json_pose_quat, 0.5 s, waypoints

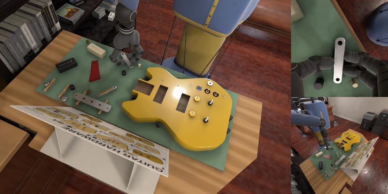R 656 -139 14, -1 0 -100, -90 44 1, 17, tips 0 -22 158, 15 18 160, -15 18 160. Base. Camera 1154 244 716, -47 -24 -85, -56 82 8
{"arm": {"position": [0.656, -0.139, 0.014], "rotation": [0.003, 0.530, -0.848, -0.002], "gripper": 0.017, "thumb": [0.000, -0.022, 0.158], "index": [0.015, 0.018, 0.160], "middle": [-0.015, 0.018, 0.160]}, "base": [0.000, 0.000, 0.000]}

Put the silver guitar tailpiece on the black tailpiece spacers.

{"arm": {"position": [0.655, -0.139, 0.017], "gripper": 0.000, "thumb": [0.000, -0.011, 0.154], "index": [0.015, 0.010, 0.157], "middle": [-0.015, 0.011, 0.156]}}
